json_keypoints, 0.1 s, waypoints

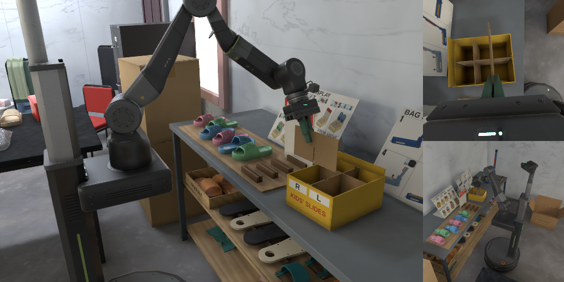R 576 -320 220, 6 -45 -89, -99 -12 0, 2. Base. Camera -128 -1173 621, 37 86 -35, 91 -40 -4
{"arm": {"points": [568.9, -265.4, 326.6, 586.6, -318.1, 219.7, 564.7, -320.9, 219.7]}, "base": [0.0, 0.0, 0.000]}

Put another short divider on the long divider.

{"arm": {"points": [573.8, -304.8, 322.5, 590.2, -357.0, 215.2, 570.1, -359.3, 215.2]}, "base": [0.2, 0.5, 0.001]}
